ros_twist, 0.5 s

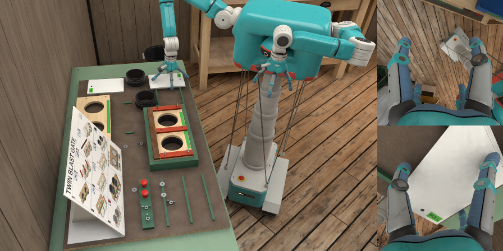R 186 -516 36, 1 -3 -100, -87 -49 0, 126, tips 0 -73 123, 92 0 112, 0 72 123, -96 0 109. L 418 27 295, 0 0 -100, 0 -100 0, 126, tips 0 73 123, 73 0 123, 0 -73 123, -73 0 123. Base. Camera 1672 87 1135, -71 -23 -67, -33 94 2

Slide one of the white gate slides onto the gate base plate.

right_twist: {linear: {x: 0.000, y: -0.001, z: 0.000}, angular: {x: 0.00, y: 0.00, z: 0.00}}
right_gripper: {position: 0.105}
right_thumb: {thumb_x: 0.000, thumb_y: 0.030, thumb_z: 0.006}
right_index: {index_x: 0.000, index_y: 0.000, index_z: 0.000}
right_middle: {middle_x: 0.000, middle_y: -0.044, middle_z: 0.005}
right_ring: {ring_x: 0.003, ring_y: 0.000, ring_z: 0.002}
left_twist: {linear: {x: 0.000, y: 0.000, z: 0.000}, angular: {x: 0.00, y: 0.00, z: 0.00}}
left_gripper: {position: 0.126}
left_thumb: {thumb_x: 0.000, thumb_y: 0.000, thumb_z: 0.000}
left_index: {index_x: 0.000, index_y: 0.000, index_z: 0.000}
left_middle: {middle_x: 0.000, middle_y: 0.000, middle_z: 0.000}
left_ring: {ring_x: 0.000, ring_y: 0.000, ring_z: 0.000}
cmd_vel: {linear: {x: 0.000, y: 0.000}, angular: {z: 0.000}}
